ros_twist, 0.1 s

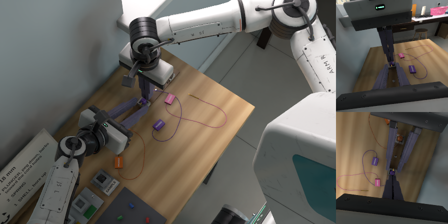R 541 -178 35, 0 0 -100, 99 11 0, 2. L 537 -134 28, 3 -87 -50, -100 -4 0, 28. Base. Camera 220 162 907, 25 -35 -90, -78 -63 2

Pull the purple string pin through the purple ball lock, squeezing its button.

right_twist: {linear: {x: 0.000, y: 0.000, z: 0.000}, angular: {x: 0.00, y: 0.00, z: 0.00}}
right_gripper: {position: 0.000}
left_twist: {linear: {x: 0.000, y: 0.000, z: 0.000}, angular: {x: 0.00, y: 0.00, z: 0.00}}
left_gripper: {position: 0.000}
cmd_vel: {linear: {x: 0.000, y: 0.000}, angular: {z: 0.00}}
